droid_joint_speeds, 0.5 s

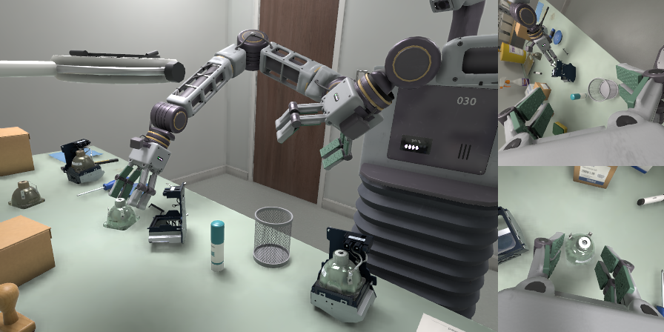R joints 16 114 -41 108 100 -25 10, 528 -616 60, 60 -3 -80, -5 -100 0, 66. L joints 112 22 -96 109 -66 40 -50, 427 -206 242, 1 -72 -69, -73 47 -50, 112. Torso joints 318. Camera 982 40 397, -79 -52 -31, -56 83 3

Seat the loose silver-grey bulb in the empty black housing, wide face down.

[0.42, -0.18, -0.24, -0.23, 0.62, -0.32, -1.18, 0.41, 0.35, -0.18, -0.50, 0.12, -0.50, -0.83, 1.04, 0.00, -0.001]
